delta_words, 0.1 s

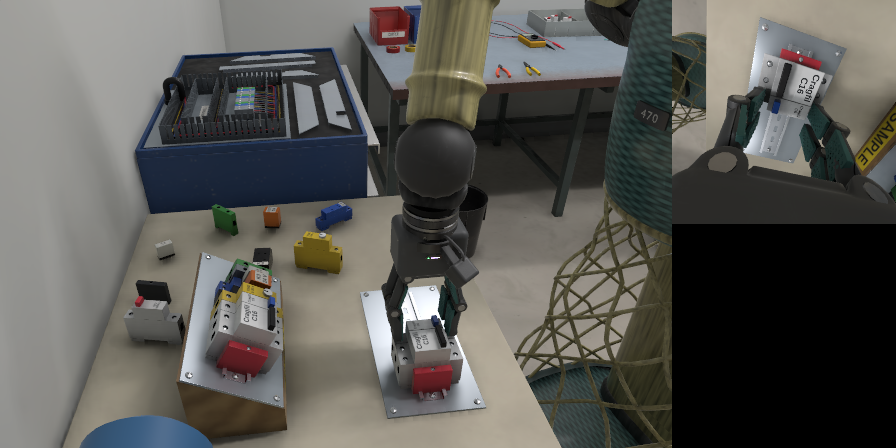R 101 483 513, 0 100 0, -99 0 -10, 58. Base. Camera 553, -1 55 84, 100 2 0

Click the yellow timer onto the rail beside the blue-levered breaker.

R left 2 up 22 away 4 tipaway 0 B500500500
